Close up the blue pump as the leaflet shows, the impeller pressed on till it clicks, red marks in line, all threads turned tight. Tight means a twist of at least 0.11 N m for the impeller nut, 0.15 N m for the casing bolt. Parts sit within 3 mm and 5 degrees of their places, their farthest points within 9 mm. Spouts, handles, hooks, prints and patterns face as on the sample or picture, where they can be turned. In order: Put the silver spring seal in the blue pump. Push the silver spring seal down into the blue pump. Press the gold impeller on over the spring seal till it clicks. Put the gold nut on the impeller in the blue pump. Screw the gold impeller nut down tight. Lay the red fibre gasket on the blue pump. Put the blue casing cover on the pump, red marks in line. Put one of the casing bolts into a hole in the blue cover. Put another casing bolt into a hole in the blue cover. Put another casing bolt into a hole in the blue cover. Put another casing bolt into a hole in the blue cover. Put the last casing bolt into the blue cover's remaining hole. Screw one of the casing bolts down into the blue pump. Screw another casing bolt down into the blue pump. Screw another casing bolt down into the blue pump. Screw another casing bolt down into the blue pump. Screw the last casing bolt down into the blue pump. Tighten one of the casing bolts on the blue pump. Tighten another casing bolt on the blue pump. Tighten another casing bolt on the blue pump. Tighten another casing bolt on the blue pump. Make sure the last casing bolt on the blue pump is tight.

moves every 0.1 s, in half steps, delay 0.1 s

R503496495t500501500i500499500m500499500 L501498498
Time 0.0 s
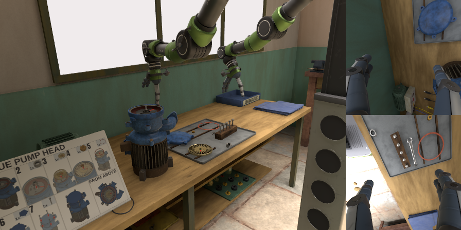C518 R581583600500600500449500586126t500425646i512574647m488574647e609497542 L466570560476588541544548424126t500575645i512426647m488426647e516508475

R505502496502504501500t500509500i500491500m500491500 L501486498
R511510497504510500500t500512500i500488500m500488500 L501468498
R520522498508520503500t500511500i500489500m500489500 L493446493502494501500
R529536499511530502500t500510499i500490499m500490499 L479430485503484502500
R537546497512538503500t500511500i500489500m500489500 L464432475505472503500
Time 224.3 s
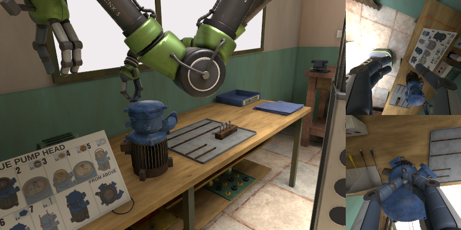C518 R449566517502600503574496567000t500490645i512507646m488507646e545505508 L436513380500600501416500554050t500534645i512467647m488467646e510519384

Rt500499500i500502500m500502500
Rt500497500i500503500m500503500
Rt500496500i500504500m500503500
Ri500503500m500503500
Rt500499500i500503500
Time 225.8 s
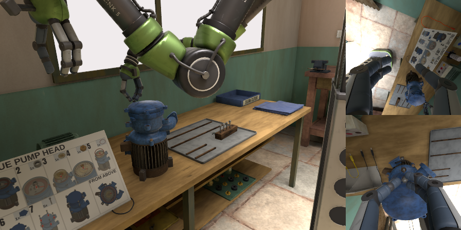C518 R449564517502600503574496567009t500486645i512511646m488513646e546505508 L436513380500600501416500554050t500534645i512467647m488467646e510519384

R503484499i500503500
Rm500502500
hold
R504498500t500499500
hold
R505496503t500496500i500504500m500504500
R512488507
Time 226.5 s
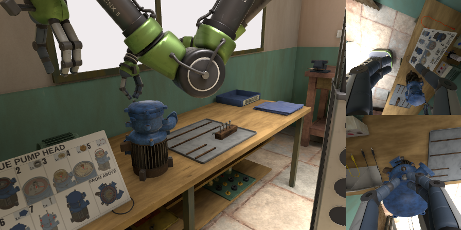C518 R449562517502600503574496567013t500484645i512514646m488515646e546505508 L436513380500600501416500554050t500534645i512467647m488467646e510519384

R525480516500502500500
R554482534500506500500
R583488552500512500500
R607496567500516500500
R619498574500520500500
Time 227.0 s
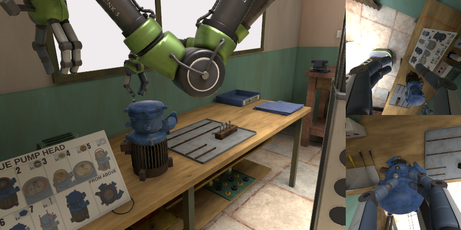C518 R458560523502600503576497564020t500481645i512518646m488518646e556513509 L436513380500600501416500554050t500534645i512467647m488467646e510519384

R622504576500522500500
R622508576498524499500
R622516576499526497500
R620524575499528497500
R618532576501528498500
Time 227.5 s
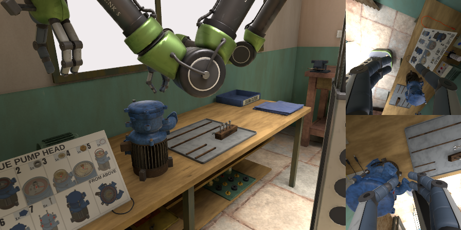C518 R482561539502600502586497551020t500481645i512518646m488518646e575524511 L436513380500600501416500554050t500534645i512467647m488467646e510519384

R616540575501530498500
R615550572501530498500
R614556571499532497500
R612560570499532497500
R610562569501534498500
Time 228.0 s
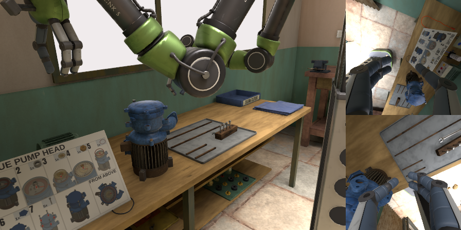C518 R506571554504600501595496531020t500481645i512518646m488518646e591529508 L436513380500600501416500554050t500534645i512467647m488467646e510519384

R609564571501534498500
R610566569501534498500
R610566569501532498500
R610564569501532498500
R609564568501532498500
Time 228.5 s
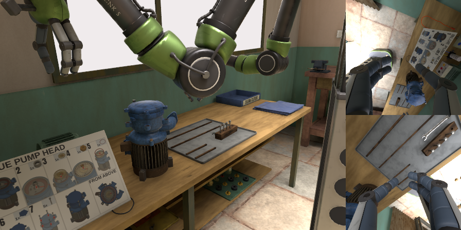C518 R528584568505600500600495508020t500481645i512518646m488518646e601531505 L436513380500600501416500554050t500534645i512467647m488467646e510519384

R609564568501530498500
R609564568501530498500
R609564571501528498500
R609564571501526498500
R608564569501524498500
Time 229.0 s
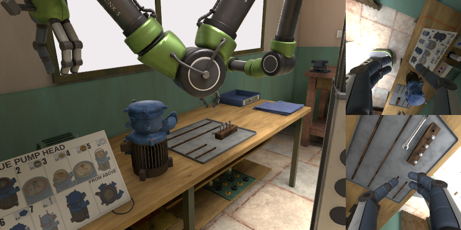C518 R550598583505600498599495486020t500481645i512518646m488518646e604531506 L436513380500600501416500554050t500534645i512467647m488467646e510519384

R607562567501522498500
R602560564502520497500
R593554555502516497500
R578544549501512498500
R559532534
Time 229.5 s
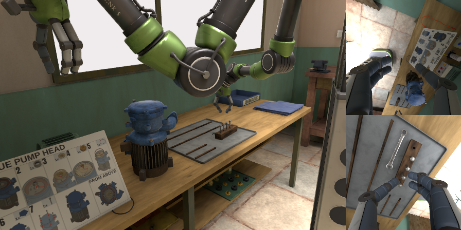C518 R570610596506600498596493472020t500481645i512518646m488518646e606530513 L436513380500600500416500554050t500534645i512467647m488467646e510519384

R541520525
R523512512
hold
hold
hold
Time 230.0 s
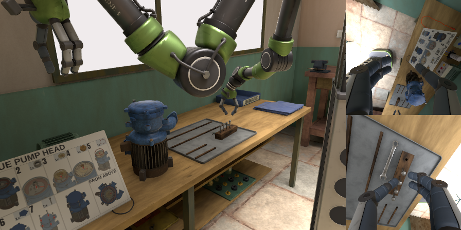C518 R577614600506600498595493470020t500481645i512518646m488518646e606530516 L436513380500600500416500554050t500534645i512467647m488467646e510519384

hold
hold
hold
R499500497
hold
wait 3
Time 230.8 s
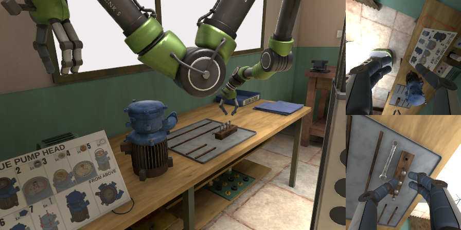C518 R576614600506600498595493470020t500481645i512518646m488518646e606530516 L436513380500600500416500554050t500534645i512467647m488467646e510519384

R503514499
R500530500
R500546500
R501552498
R501548498
R503536499503502499500
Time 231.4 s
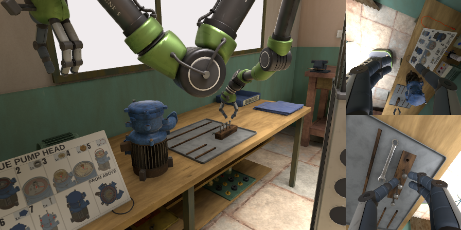C518 R576621600506600497595493470020t500481645i512518646m488518646e605528520 L436513380500600500416500554050t500534645i512467647m488467646e510519384

R501522498
hold
R500502500500500500500
hold
R503498499
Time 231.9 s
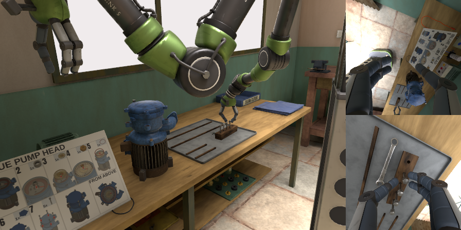C518 R576625600507600498595493470020t500481645i512518646m488518646e605528521 L436513380500600500416500554050t500534645i512467647m488467646e510519384

R503498499
Rt500504500i500496500m500496500
R503498499
Rt500504500i500496500
Rt500504500i500495500m500496500
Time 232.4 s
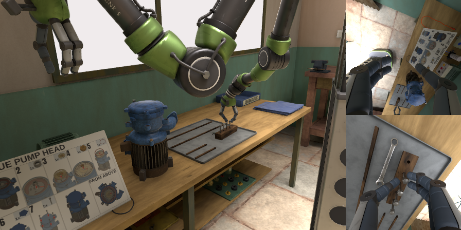C518 R576625600507600498595493470013t500485645i512515646m488515646e605528521 L436513380500600500416500554050t500534645i512467647m488467646e510519384

Rt500504500m500496500
Rt500504500i500495500m500496500
Rt500504500i500495500m500496500
Rt500504500i500495500m500496500
Rt500499500i500495500m500498500
